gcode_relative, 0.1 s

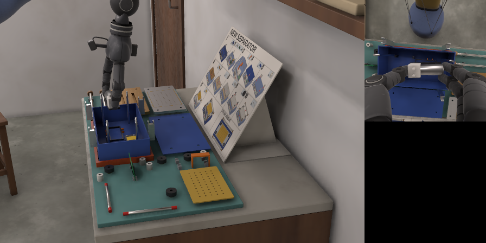R 609 58 142, -19 -2 -98, -7 100 -1, 71, tips 0 -48 177, 15 48 178, -15 44 178. Base. Camera 580 -1284 650, 15 90 -41, 98 -17 -2

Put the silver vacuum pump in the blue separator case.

G91 G1 X0.1 Y0.4 Z-17.8 A0.0 B0.0 C0.0 S56.4
